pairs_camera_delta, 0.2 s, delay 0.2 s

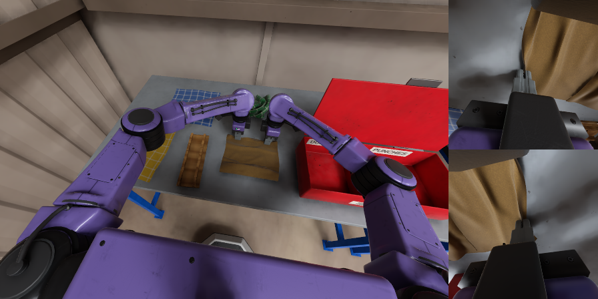R 197 -38 730, 0 55 83, 19 -82 55, 2. L 64 -61 746, 0 55 83, -18 82 -54, 3. Base. Head 9 56. Camera 600, 0 -56 -83

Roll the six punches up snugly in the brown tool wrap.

R: position x=-3 y=-3 z=-29 rotation rx=+2.7 ry=+0.5 rz=-0.3 grip=+1 | L: position x=-4 y=-3 z=-31 rotation rx=+2.7 ry=+0.5 rz=-0.2 grip=+1 | base forward=+0 left=+0 turn_left=+0.0 | head pan=+0.0 tilt=-0.1
